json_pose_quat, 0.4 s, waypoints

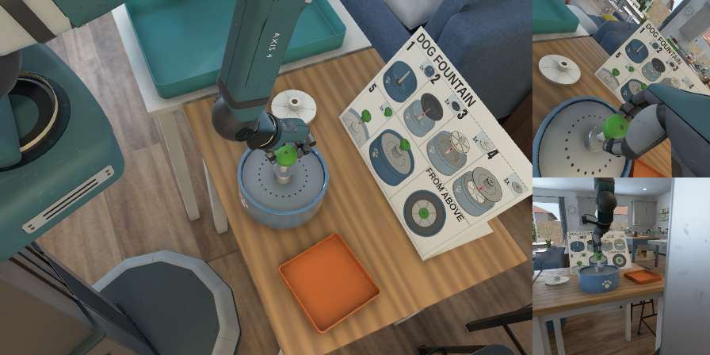R 434 -110 161, 0 0 -100, 95 -32 0, 39, tips 15 19 124, 21 73 126, 4 73 125. Base. Camera 55 -404 921, 36 32 -88, 71 -70 3
{"arm": {"position": [0.434, -0.110, 0.161], "rotation": [0.001, 0.812, 0.584, 0.000], "gripper": 0.039, "thumb": [0.015, 0.019, 0.124], "index": [0.021, 0.073, 0.126], "middle": [0.004, 0.073, 0.125]}, "base": [0.000, 0.000, 0.000]}

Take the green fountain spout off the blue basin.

{"arm": {"position": [0.436, -0.115, 0.169], "rotation": [0.000, 0.814, 0.581, -0.001], "gripper": 0.024, "thumb": [0.019, 0.061, 0.108], "index": [0.020, 0.043, 0.116], "middle": [0.005, 0.057, 0.120]}}
